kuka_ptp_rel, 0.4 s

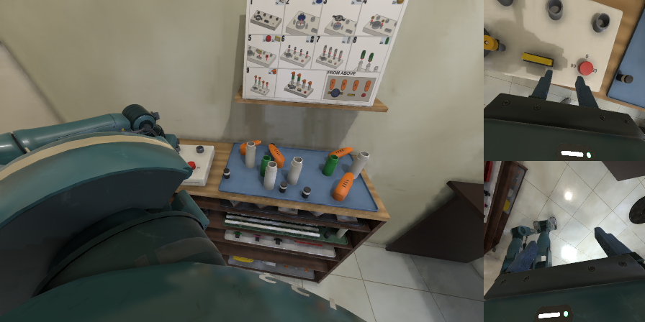R joints 89 92 -67 132 -75 106 -138, 282 -362 257, 0 0 -100, 0 -100 0, 110. L joints 92 133 -101 122 -109 67 39, 195 596 125, 25 26 -93, 72 -69 0, 45. Torso joints 413. Base. Head 49 41. Camera 84 64 529, 49 57 -66, 76 -65 0

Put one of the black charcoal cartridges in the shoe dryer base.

R: PTP_REL {A1 -0.06, A2 0.06, A3 -0.08, A4 0.03, A5 -0.08, A6 -0.11, A7 -0.05}
L: PTP_REL {A1 0.81, A2 -11.02, A3 -2.94, A4 10.12, A5 -6.99, A6 5.67, A7 20.78}
